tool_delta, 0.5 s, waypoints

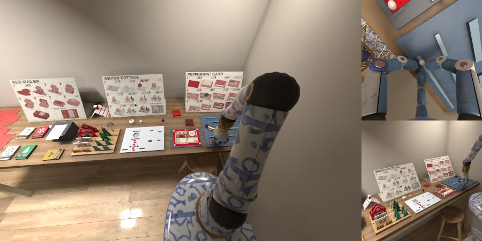R 229 690 420, -1 100 5, 82 -2 57, 17, tips 0 -17 133, 15 8 133, -14 8 133. Base. Head -5 49. Camera 726, 0 76 65, 100 0 0

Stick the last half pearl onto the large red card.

R499500515499501500501t500502500i499499500m501499500 B500500500
